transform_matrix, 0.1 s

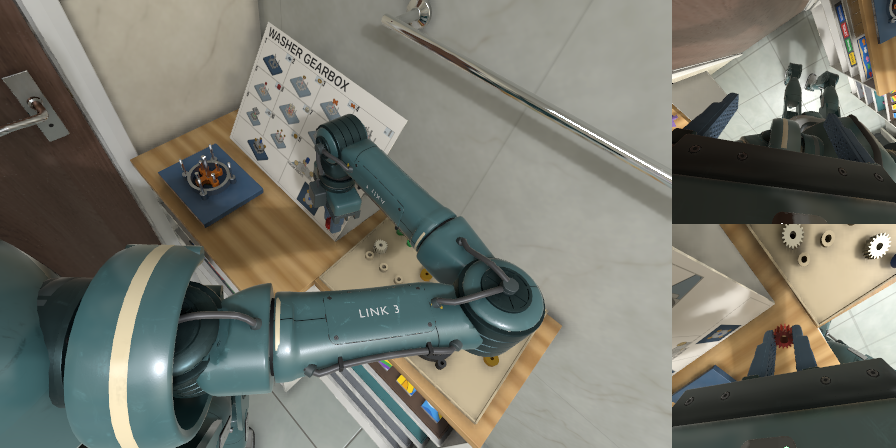R 348 -390 109, 0 -1 -100, -94 -34 0, 22. L 240 243 453, 0 0 -100, 0 -100 0, 110. Base. Camera -56 -344 679, 57 -7 -82, -2 -100 8
right matrix: 0.340 -0.940 0.002 0.348 -0.940 -0.340 -0.006 -0.390 0.007 0.000 -1.000 0.109; gripper: 0.022
left matrix: 1.000 0.001 0.000 0.240 0.001 -1.000 0.000 0.243 0.000 0.000 -1.000 0.453; gripper: 0.110
base: 0.000 0.000 0.000

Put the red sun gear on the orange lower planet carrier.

right matrix: 0.282 -0.959 0.002 0.377 -0.959 -0.282 -0.006 -0.342 0.007 0.000 -1.000 0.118; gripper: 0.010
left matrix: 1.000 0.001 0.000 0.241 0.001 -1.000 0.000 0.243 0.000 0.000 -1.000 0.453
